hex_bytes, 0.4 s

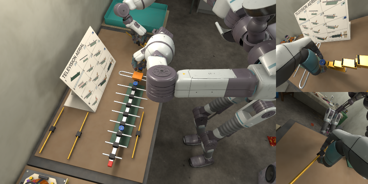R 50 1008 1164, 0 100 0, 91 0 -42, 14, tips 22 34 153, 25 81 154, 9 56 78. L 59 1008 937, 0 100 0, 92 0 40, 17, tips 21 -31 153, 23 -84 155, 9 -54 93. Base. Camera 1119, 4 80 59, 100 -5 0

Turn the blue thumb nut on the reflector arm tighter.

800800800800800800FFF8008008008008008008008008008087F97FE800800800E918017D6800808851801800800800800800800
